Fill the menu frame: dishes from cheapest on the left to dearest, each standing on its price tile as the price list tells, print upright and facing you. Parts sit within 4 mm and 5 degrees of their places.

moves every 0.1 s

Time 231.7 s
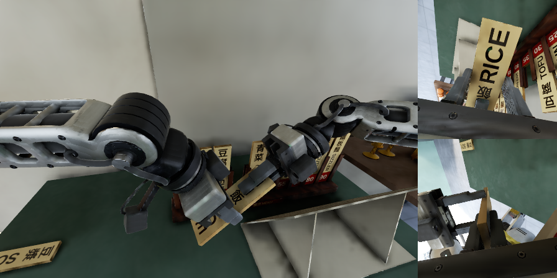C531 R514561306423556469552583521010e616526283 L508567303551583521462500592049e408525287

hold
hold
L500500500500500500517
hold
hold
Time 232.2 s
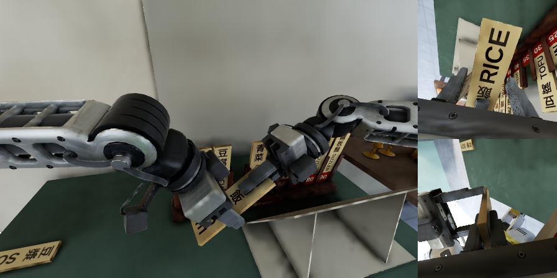C531 R514562306423556469552583521010e616526283 L508567303551583521462500592066e407525287

hold
R501501500 L499498500
R504506502 L491487497499498500500e492489493
R507512503501499500500 L481476494496494500500
R509513504505497498500 L465477493489483501500
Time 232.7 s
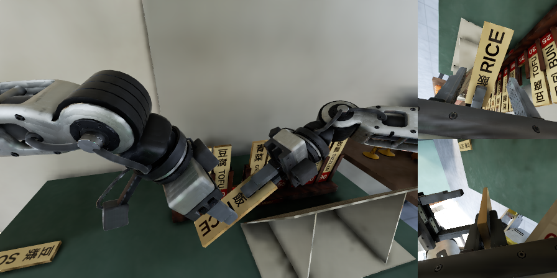C531 R516565307424556469552583523010e616527283 L502560302550584521455504589066e404521284

R509511505509495497500 L452484495482473502500
R508505506513492495500 L444492497480468502500
R507499507516489494500 L440500499481467503500
R506494508519487492500 L438505501482467503500e468502465
R506491510520485492500 L437509502483467504500e470502463
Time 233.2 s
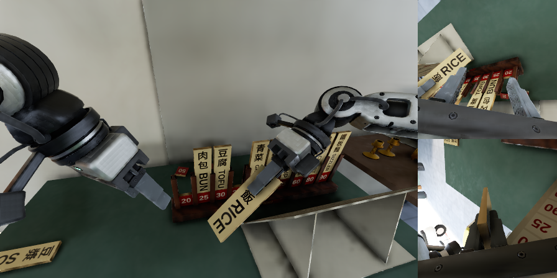C531 R520565311437573474552565555010e615525284 L470558301535592516413526542066e386520267

R506489511519483491500 L437513502485467504500
R505488512518482491500 L438515502487467504500
R505487513517482490500 L438517503488467505500
R505486514516482490500 L438519503488467506500
R504486515515481490500 L439521503489467506500e488508473
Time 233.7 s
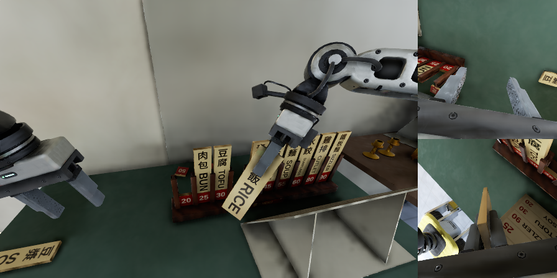C531 R523558318459590483536533587010e609516290 L436567302519598510405521477066e375525249

R503486517514480489500 L439522503491467506500e490508474
R503486519513480489500 L440524504493467507500e492510478
R502487520512480489500 L441526503494467507500e495510483
R502489522510480488500e476481511 L442528503495466507500e496509485
R501491524509480488500e474483512 L443530503496466507500e497508488
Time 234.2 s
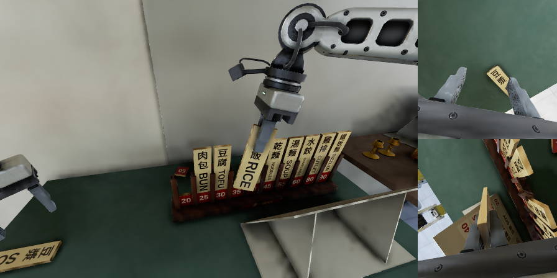C531 R525551329484599493503507600010e597505297 L404581303503600504437505423066e371530237

R499494528508481488500e474487513 L445533504497467508500
R498498530507483489500 L448535504498467509500
R497502530504488493500 L451539504499467509500
R496505528502493496500 L454543503500468509500
R496507525 L463545503502470509500
